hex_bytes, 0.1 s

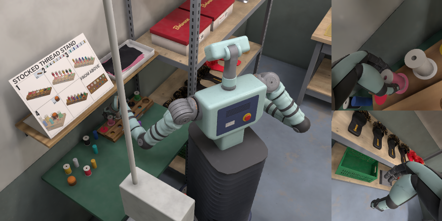R 452 1534 1512, 0 100 0, -44 0 90, 55, tips 13 5 105, 18 73 105, 3 73 106. L -371 1483 1428, 1 100 0, 91 -1 -41, 28, tips 13 -17 104, 18 -57 105, 4 -58 105. Base. Camera 1544, -2 71 71, 100 2 0

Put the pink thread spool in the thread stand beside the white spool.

8008008008008008004EF800800800800800800800800800800800800800800800D3D80085A80D8007DA80D8007F380D800800800
